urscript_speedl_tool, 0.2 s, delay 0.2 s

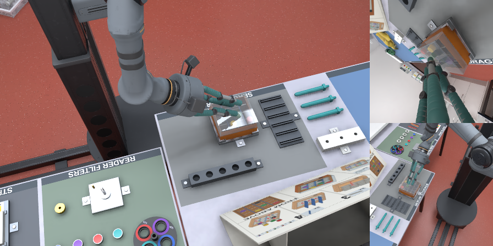R 81 835 589, 78 60 20, -58 80 -15, 20. Camera 924, -5 84 54, 100 6 0

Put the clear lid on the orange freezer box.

speedl(in_tool([0.001, -0.042, -0.050, 0.00, 0.00, 0.00]), a=5)
rq_move(214)
